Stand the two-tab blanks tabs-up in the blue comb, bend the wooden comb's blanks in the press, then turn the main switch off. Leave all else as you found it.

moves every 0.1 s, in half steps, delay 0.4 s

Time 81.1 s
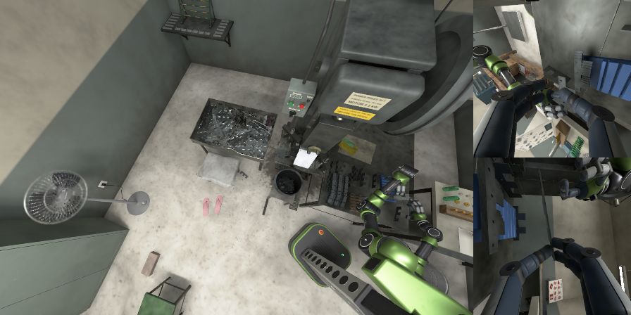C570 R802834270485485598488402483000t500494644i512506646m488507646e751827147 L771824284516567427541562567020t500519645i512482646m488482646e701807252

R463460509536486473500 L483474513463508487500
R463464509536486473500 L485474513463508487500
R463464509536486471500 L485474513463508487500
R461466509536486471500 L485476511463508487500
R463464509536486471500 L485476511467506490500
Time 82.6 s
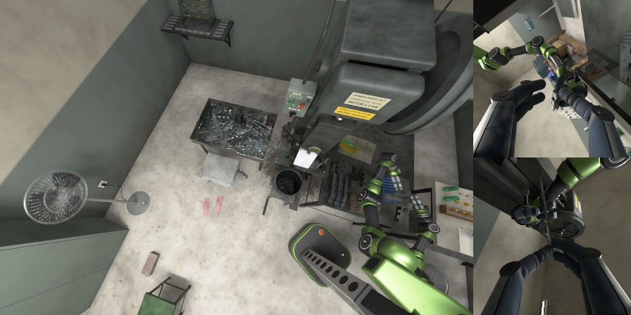C570 R784811274448450569460443428000t500494644i512506646m488507646e753823154 L765812290514515402559578520020t500519645i512482646m488482646e699793269

hold
hold
L500498494
R498498496
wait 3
L499502492508494499500t500496500i500504500m500504500
L499504486518488497500
L499506480524482496500t500496500i500504500m500505500
L500506478526480496500t500495500i500505500m500505500
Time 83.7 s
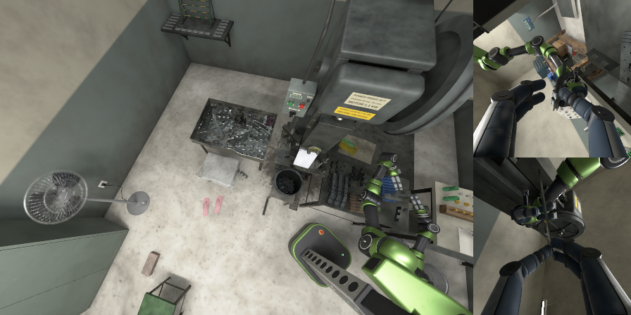C570 R784811274448450569460443428000t500494644i512506646m488507646e753824154 L765812289514515402559578520020t500519645i512482646m488482646e699794268

L500506478526480496500m500505500
L499506480524480496500t500496500i500505500m500505500
R500498498 L499504484518486497500t500495500i500505500m500505500
Li500505500m500505500
Lt500495500i500505500m500505500
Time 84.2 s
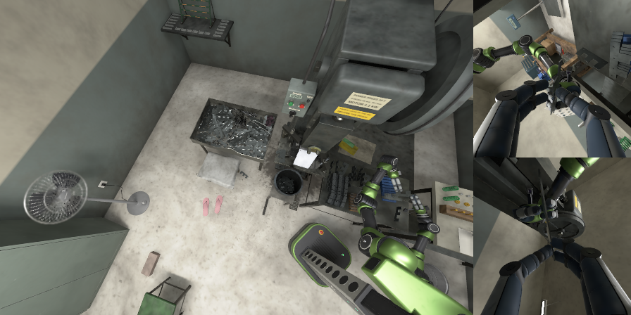C570 R784811274448450569460443428000t500494644i512506646m488507646e753824154 L766814287523527407558573536009t500514645i512487646m488488647e695802263

Lt500496498i500503498m500504498
Lt500485492i500511494m500511494
Lt500476485i500518490m500519489
Lt500474483i500520489m500521488
Lt500475484i500520489
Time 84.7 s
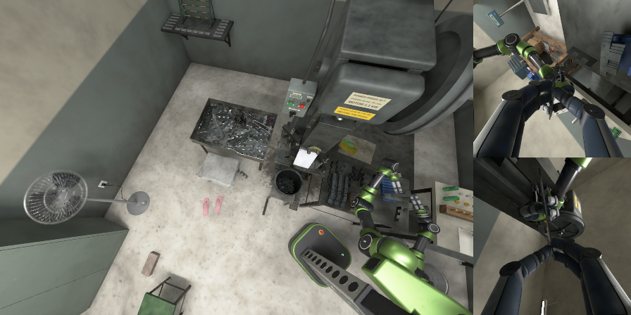C570 R784811274448450569460443428000t500494644i512506646m488507646e753824154 L766815285530536412556568547000t500509646i512493647m488493647e692808258

Lt500476485
hold
Rt500523487i500477487m500478487
hold
L498498500
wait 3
R500496496t500512494i500488494m500488494
R500494496t500501500i500499500m500499500 L498496498
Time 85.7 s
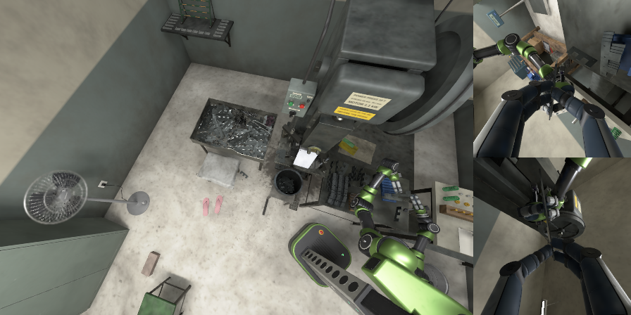C570 R784811274447450569460443428000t500494644i512506646m488507646e753824154 L766815285530536412556568547000t500506644i512493645m488494646e692808258

Rt500499500i500501500m500501500
R502498494t500498500i500503500m500503500 L500496500
R511508485496502502500t500497499i500503499m500503499 L499494514504498502500
R520518473492502505500t500493500i500508500m500507500 L502494530510496505500
R526526470481506511500t500492500 L513506539521494510500
R526530472473510516500t500494501 L525524540531492514500
R526530476465514519500 L533538537539492519500
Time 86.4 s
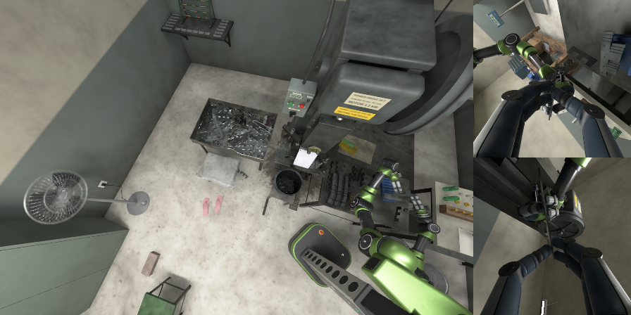C570 R784810274448450569460443428000t500491645i512508647m488509646e753824154 L766815285530536412556568547000t500506644i512494645m488494646e692808258

R526532476462516521500 L537544537543490519500
R528530478460516521500 L537546537543490519500
R528532478460516521500 L537548537543488519500t500477486m500522488
R528530480460516521500 L539550537545490519500
R526532480460516521500 L539550537545490519500
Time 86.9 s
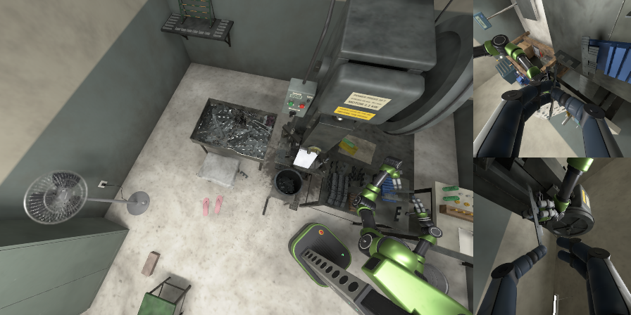C570 R789815270455457578462431439016t500483645i512516647m488516646e751826149 L769818292531550419549565558000t500506644i512494645m488494646e695805260

R526530480460516521500 L539550537545490519500
R528532480460516521500 L539548537545488519500
R528538480460516523500 L537550537545488519500
R528546480460516523500 L538550535543488519500
R525562482460516521500 L536556535543490519500
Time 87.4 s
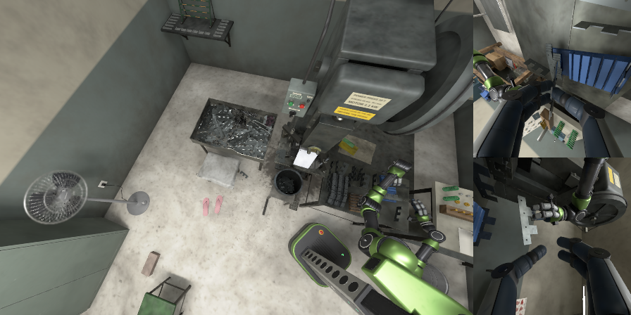C570 R794822266469474592468412465016t500483645i512516647m488516646e749828144 L777829301527575439537550578000t500506644i512494645m488494646e701803258

R523578484462516521500 L532560534541490517500
R521596483460516521500 L524560530537492515500
R519606485462516521500 L514556523529494512500
R517602487465514519500 L507540515520496507500
R513586489471512516500
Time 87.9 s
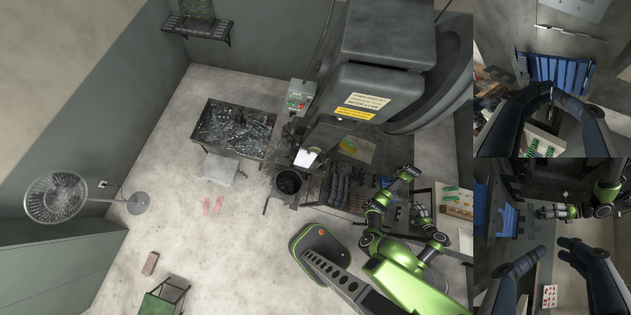C570 R800832263482497598481402493016t500483645i512516647m488516646e749829144 L784840309519592466525529592000t500506644i512494645m488494646e708801254

R509556493
R502528494490504505500
R500510498
hold
hold
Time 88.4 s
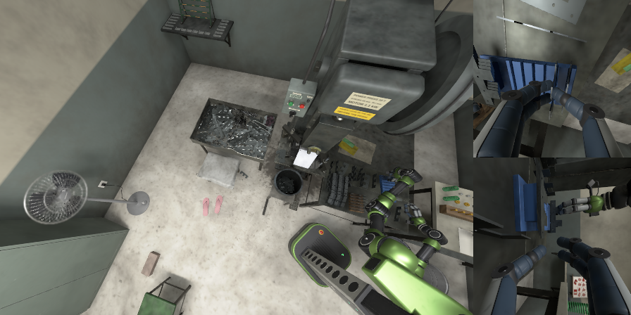C570 R805852260491519598496402519016t500483645i512516647m488516646e750828145 L788850315512598484519514597000t500506644i512494645m488494646e711800251

hold
hold
hold
hold
hold
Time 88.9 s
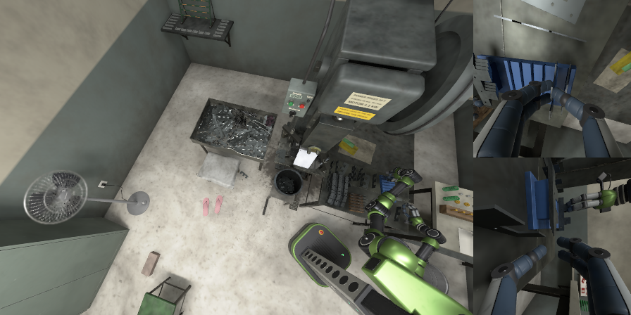C570 R805856260492524597498403523016t500483645i512516647m488516646e751827146 L788850315512598485519513597000t500506644i512494645m488494646e711800250

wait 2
L500498496
L500502496
L500506496m500523487
L500510496
L498510498
L498512498
L498512498
L498514498
hold
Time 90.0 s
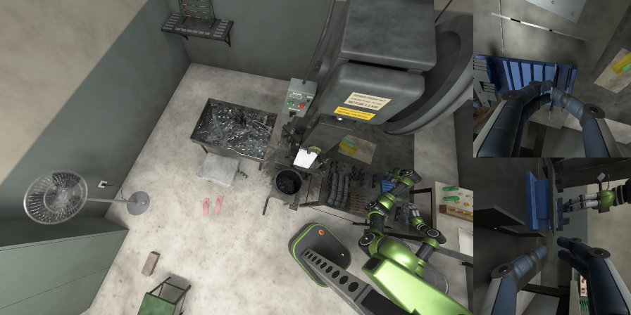C570 R805856260492524597498403523016t500483645i512516647m488516646e751827146 L788852314512598485519513597000t500506644i512494645m488494646e711801250

hold
hold
L498500498t500482490i500516492m500519490
L498502498t500493497i500506498m500508497
Lt500501500i500499500m500499500
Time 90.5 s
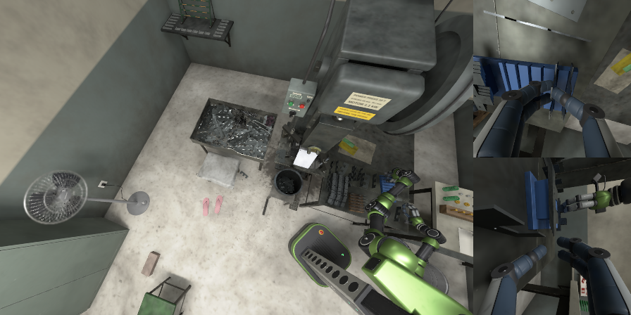C570 R805856260492524597498403523016t500483645i512516647m488516646e751827146 L788854314512598485519513597000t500506644i512494645m488494646e711801250

L498498498t500502500i500498500m500498500
L498486498t500503500i500497500m500497500
L497470492t500503500i500497500m500497500
L486458473504500502500
L472454446508500505500m500497500
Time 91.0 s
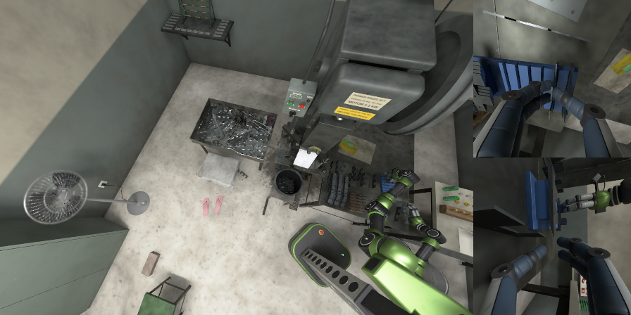C570 R805856260492523597498403523016t500483645i512516647m488516646e751827146 L788854314512598485519513597000t500508644i512492646m488492647e711801250

L454462416511500509500t500501500i500499500
L441468395513500511500t500502501i500498500m500498500
L434474383515498513500t500503501
L433478379515498515500i500498501m500499500
L437482379513498513500
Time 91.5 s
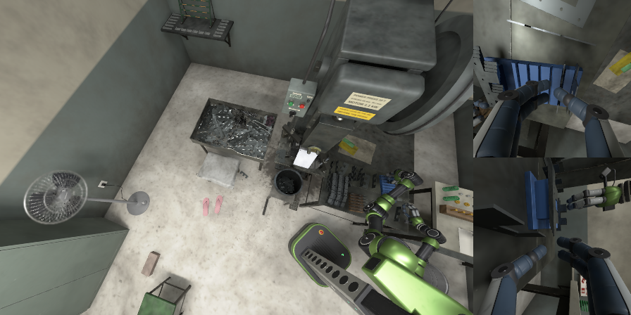C570 R805856260492524597498403523016t500483645i512516647m488516646e751827146 L785849310511599487519511598005t500511644i512489646m488489646e709804247

L442490386511500513500
L455502402507500509500
L469512424
L483512453
hold
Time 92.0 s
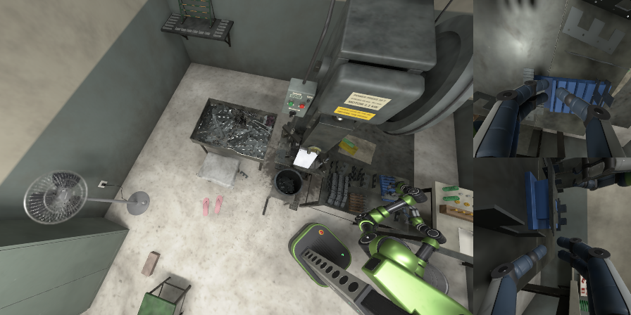C570 R805856260492523597498403523016t500483645i512516647m488516646e751827146 L773844287503600498518502598010t500514645i512487647m488487646e700819231

hold
hold
hold
hold
R498498500
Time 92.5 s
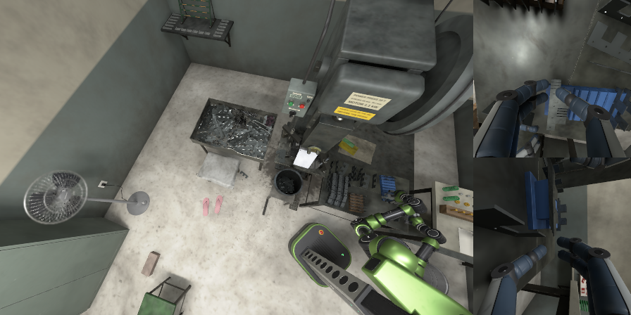C570 R805856260492523597498403523016t500483645i512516647m488516646e751827146 L768846275500600500518500598010t500514645i512487647m488487646e694824223

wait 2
R497498516 L504518496
R496500530 L510536495
R495500536 L510544495
R498500534 L506540496
R496500532 L500526498
R496498528 L500514498
R497498520 L510504497
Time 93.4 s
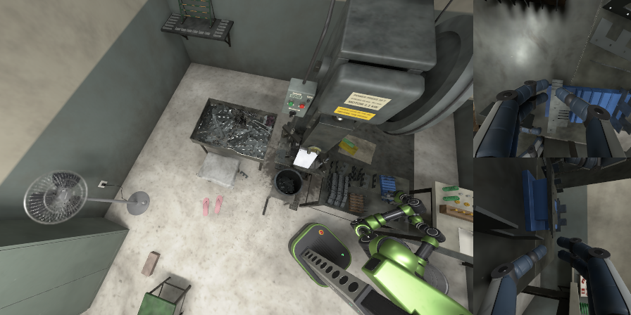C570 R805856262492523597498403523016t500483645i512516647m488516646e751827147 L769849275500600500518500598010t500514645i512487647m488487646e693824222

L520500495
L533500492
L537500493t500501501
L529500494
L514496495
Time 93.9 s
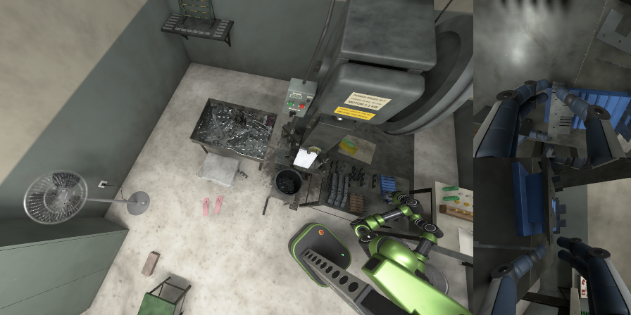C570 R805856268492523597498403523016t500483645i512516647m488516646e753825152 L770853274500600500518500598010t500514645i512487647m488487646e693825222

L500482498
L490468501500500500500
L488464501
L490472501
L494484500
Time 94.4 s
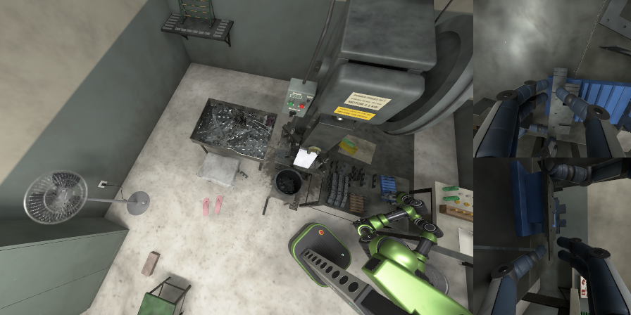C570 R805856269492523597498403523016t500483645i512516647m488516646e753824152 L776853273500600500518500598011t500514646i512487647m488487646e697823222

hold
hold
hold
hold
hold
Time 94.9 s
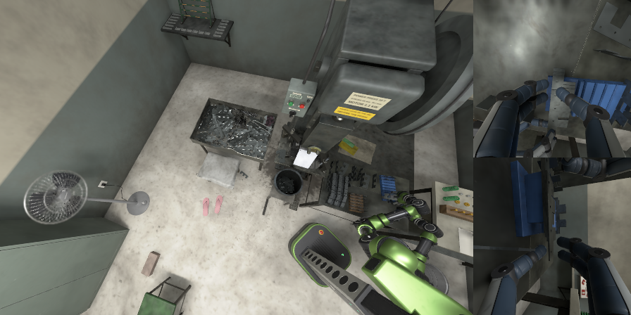C570 R805856269492523597498403523016t500483645i512516647m488516646e753824152 L774848274500600500517500598011t500515646i512487647m488487646e697822223

hold
Rt500504500i500495500m500496500 L498486504490502497500t500504500i500495500m500495500
R498500498500500498500 L497476510480504495500
Rt500504500i500494500m500496500 L495464516473506490500
Rt500504500i500494499m500496500 L495460520467508490500
Rt500504500i500494499m500496500 L495456520465508487500
Rt500504500i500495500m500496500 L495456520463508487500
R498498500t500505500i500496500m500495500 L495456520461508487500
R498496500502500500500t500499500i500501500m500495500 L495456520461508487500
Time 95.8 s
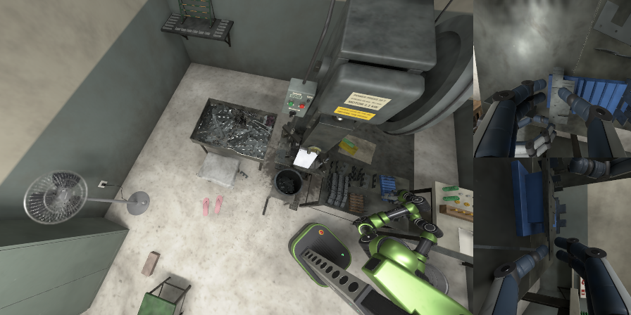C570 R805856268492524597498403523009t500486645i512511647m488512646e753825152 L774845275502600492519507598019t500518646i512482647m488483646e698821226

R498490498510500501500t500505498i500496498m500497499 L495456520461508487500
R498484498522500502500t500516492i500487494m500490495 L495456520461508487500
R498470498532500502500t500526485i500480490m500484491 L493456520461508487500
R498456498540498503500t500527483i500478488m500481489 L493458520461508487500
R494434500540496495500m500480489 L491462519463508487500
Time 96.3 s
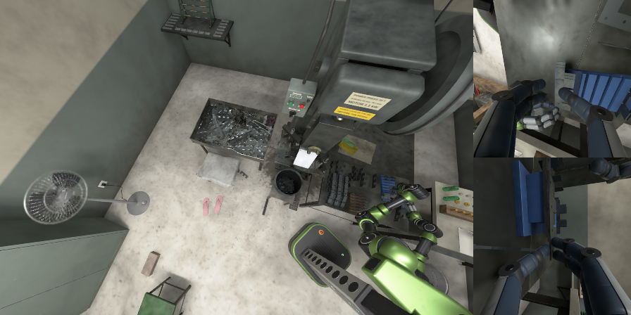C570 R805856269492523597498403523000t500490646i512507647m488507647e753825152 L774837278509594467526530592020t500519646i512482647m488482646e700817236

R488414501541492487500t500524485m500479488 L489466517463508487500
R480398503540488479500 L487466517463508485500
R476392504538486475500 L485468515461508485500
R473396506538486473500 L483470515461508487500
R471406508538486473500 L483472515461508487500
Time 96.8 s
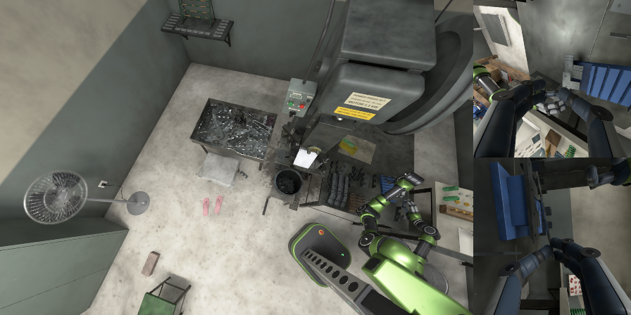C570 R804850269491504600498400503000t500493644i512505646m488506646e752826148 L773829282514580442534551579020t500519646i512482647m488482646e701811247

R467424508536484471500 L485472515461508487500
R465438510536484471500 L485472515461508487500
R465450510536486471500 L485472513463508487500
R463458509538486473500 L483472513463508487500
R463462509538486471500 L483472513463508487500
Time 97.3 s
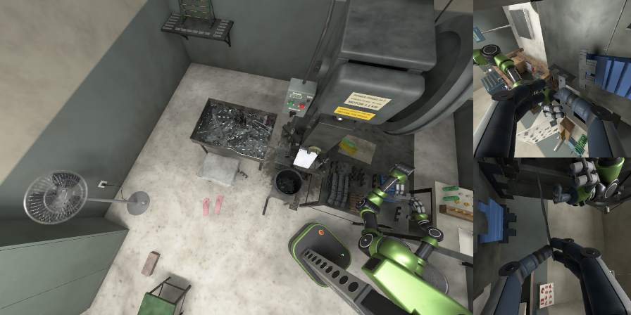C570 R799829270481480596483404477000t500493644i512505646m488506646e750827147 L770822285517561422544566561020t500519646i512482647m488482646e700805256

R463464509536486471500 L485474513463508487500
R463464509536486471500 L487474511463508487500
R465464510536486473500 L487476509467506488500
R469466508532488474500 L490482505476504492500
R473472506528490480500t500523487i500478488
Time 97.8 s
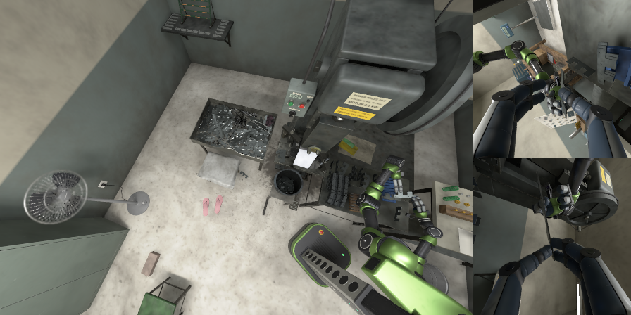C570 R792818272465462586468418452000t500493644i512505646m488506646e751826149 L767816287516536408553575539020t500519646i512482647m488482646e699799263

R482482503517494485500
hold
hold
hold
hold
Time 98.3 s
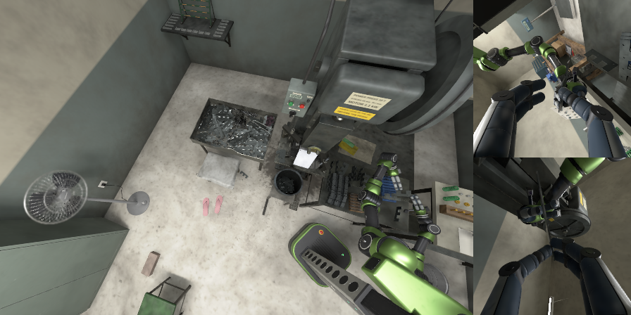C570 R785812274450452572460439432000t500493644i512505646m488506646e753824153 L765812289514516402559578521020t500519646i512482647m488482646e699794268

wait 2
L503504490514492497500t500494500i500506500m500505500
L503510482527484494500
L504514474537478493500t500494500i500506500
L502512472537476493500t500494499i500506499m500505500
L502508478529482494500t500494499i500506499m500505500
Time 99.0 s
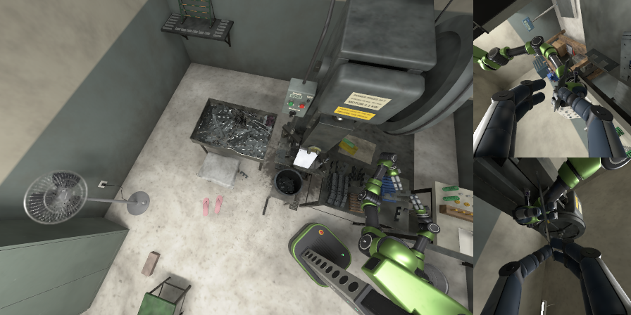C570 R784811274447451570459443429000t500493644i512505646m488506646e753824154 L765812290514516402559578521020t500519646i512482647m488482646e699794268

Rm500478487 Lt500494500i500505500m500505500
Lt500495500i500505500m500505500
Lt500501500i500499500m500505500
Lt500495497i500504498m500504498
Lt500484491i500513494m500511494
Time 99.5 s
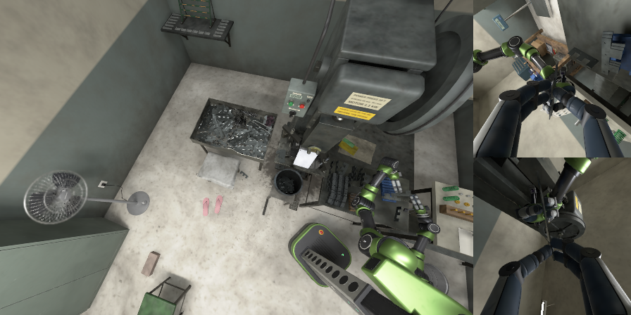C570 R784811274447451570459443429000t500493644i512505646m488506646e753824154 L766815286528535411558568545002t500509645i512491646m488490647e694806260

Lt500474484i500520490m500518490
Lt500472483i500522489m500521489
Lt500474484
hold
hold
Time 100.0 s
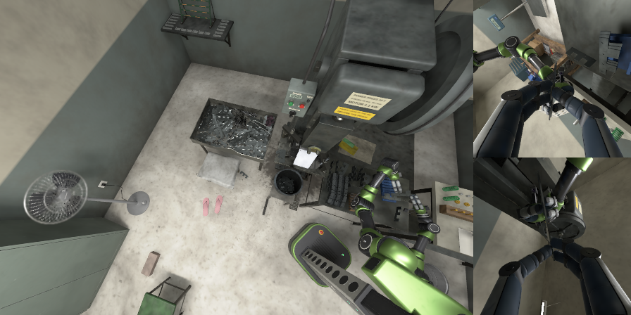C570 R784811274447451570459443429000t500493644i512505646m488506646e753824154 L766815286529536411558567546000t500507645i512493646m488493646e693807259

R500496498t500512494i500488494m500488494 L500496498
Rt500501500i500499500m500499500 L500494498
Rt500499500i500501500m500501500
R500498496t500498500i500503500m500503500 L498496500
R509506485496500504500t500497499i500503499m500503499 L499494512504498502500
R520516473492504505500t500493500i500508500m500507500 L502494526510498505500
R526526468481508511500t500492501i500508500 L512506531521494510500
R528530470471512516500t500495501 L522524530531492514500
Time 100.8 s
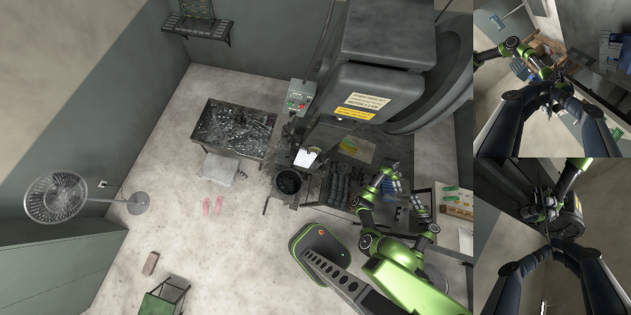C570 R784810274447451570459443429000t500491645i512507647m488508647e753824154 L766815286528536411558567546000t500505644i512493646m488493646e693807259

R526530474465514519500t500498501 L530538526539490517500
R526532478462516521500m500501500 L534544527541488517500
R528532478460516523500 L536548525543488519500
R528532478460516523500 L536550525543488519500
R528530480460516523500 L536550525543488519500
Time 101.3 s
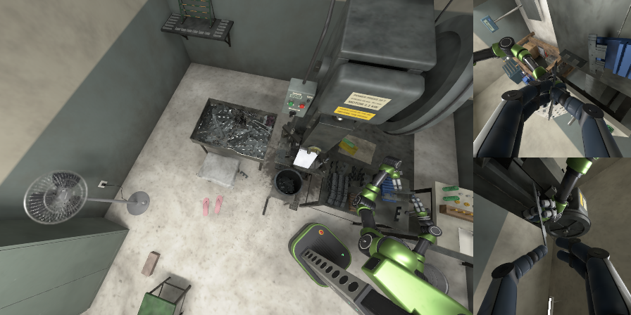C570 R788814271452455575460435436014t500483645i512515646m488515646e752825150 L768816290529545416554565553000t500505644i512493646m488493646e695805260

R526532480460516521500 L536548525543488519500
R526530480460516521500 L534548525545488519500
R528532480460516521500 L536550525545488519500
R528538480460518521500 L536550525545486519500t500476485i500522488m500521488
R526548480460518523500 L536550525543486519500
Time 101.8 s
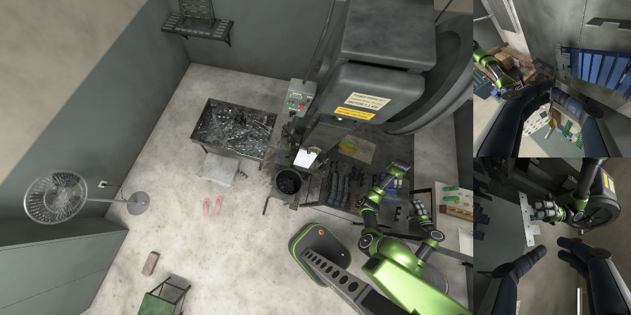C570 R793821267467471590466415460016t500483645i512516646m488516646e749828145 L775827297527570434541553574000t500505644i512493646m488493646e700804257

R525562482460518523500 L532554524543488519500
R523578484458516523500 L530558524541490517500
R523596486458516521500 L522560524535490515500
R521606485460516521500 L513556521529492512500
R517602487465514517500 L505540514
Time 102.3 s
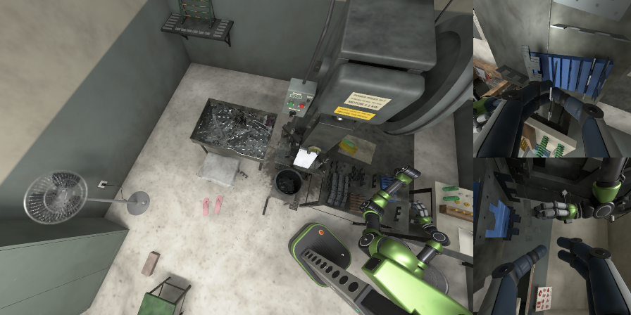C570 R799829263480493598477403489016t500483645i512516646m488516646e748829143 L782838303521590461528533590000t500505644i512493646m488493646e705805251

R513588489471512516500
R509558493
R502530494490504505500 L498500498502500500500
L498498498
hold
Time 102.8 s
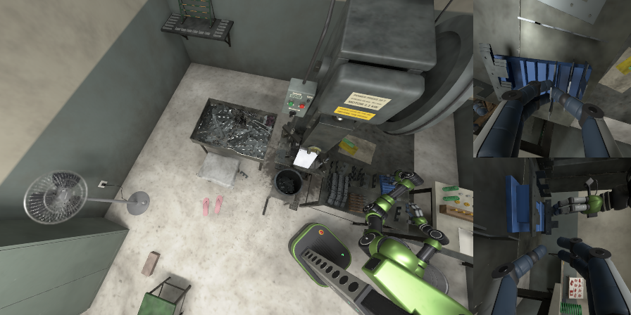C570 R804848261491518598493402517016t500483645i512516646m488516646e750828145 L786849308513598483520515597000t500505644i512493646m488493646e709805247

hold
hold
hold
L500498500
hold
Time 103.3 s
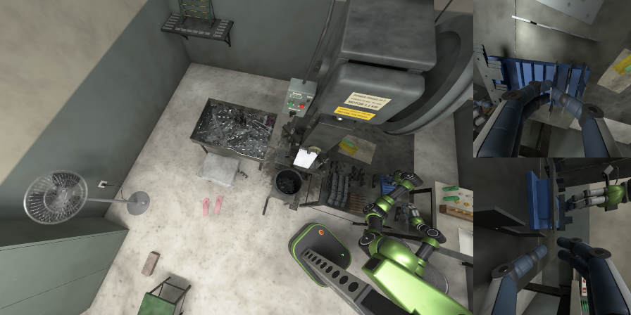C570 R805856260493526596498403526016t500483645i512516646m488516647e751827146 L787850308512598484519513597000t500505644i512493646m488493646e709805246

L502502500
L500506500
L500510498
L498512498
L498512498t500476487m500522488
L498512498
L498512498
L498510498
